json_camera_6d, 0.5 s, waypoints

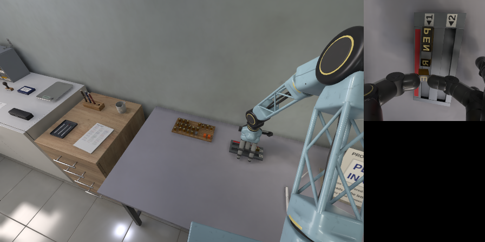R 381 131 1035, 11 57 82, -32 80 -51, 10, tips 0 -19 158, 30 94 177, 0 15 161, -30 94 176. Camera 1645, 0 -69 -72
{"arm": {"position": [0.381, 0.131, 1.035], "rotation": [0.942, 0.203, -0.268, -0.318, 0.799, -0.511], "gripper": 0.010, "thumb": [0.000, -0.019, 0.158], "index": [0.030, 0.094, 0.177], "middle": [0.000, 0.015, 0.161], "ring": [-0.030, 0.094, 0.176]}}

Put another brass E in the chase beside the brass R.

{"arm": {"position": [0.382, 0.136, 1.040], "rotation": [0.942, 0.203, -0.267, -0.319, 0.786, -0.530], "gripper": 0.000, "thumb": [0.000, -0.014, 0.155], "index": [0.030, 0.095, 0.176], "middle": [0.000, 0.007, 0.157], "ring": [-0.030, 0.094, 0.176]}}
